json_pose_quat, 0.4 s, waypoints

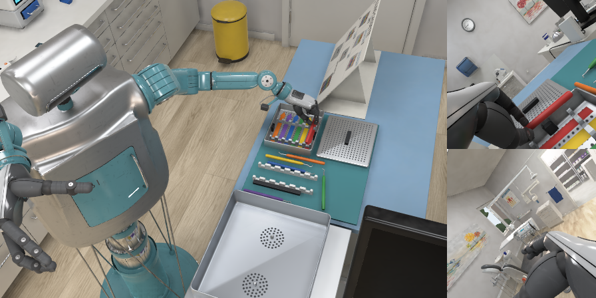R 509 -152 706, 83 55 -10, 54 -84 -11, 96, tips 15 -12 123, 21 106 124, 4 106 125. L 203 715 69, 34 19 -92, -80 -46 -39, 0, tips 15 -37 124, 16 -57 125, 7 -44 63. Base. Camera 947 -158 1233, -55 36 -75, 63 77 -9
{"right": {"position": [0.509, -0.152, 0.706], "rotation": [0.226, -0.722, -0.175, -0.630], "gripper": 0.096, "thumb": [0.015, -0.012, 0.123], "index": [0.021, 0.106, 0.124], "middle": [0.004, 0.106, 0.125]}, "left": {"position": [0.203, 0.715, 0.069], "rotation": [0.169, -0.848, 0.492, -0.100], "gripper": 0.000, "thumb": [0.015, -0.037, 0.124], "index": [0.016, -0.057, 0.125], "middle": [0.007, -0.044, 0.063]}, "base": [0.000, 0.000, 0.000]}

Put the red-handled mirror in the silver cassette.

{"left": {"position": [0.202, 0.714, 0.041], "rotation": [0.160, -0.854, 0.483, -0.112], "thumb": [0.016, -0.047, 0.121], "index": [0.017, -0.048, 0.122], "middle": [0.006, -0.044, 0.063]}}
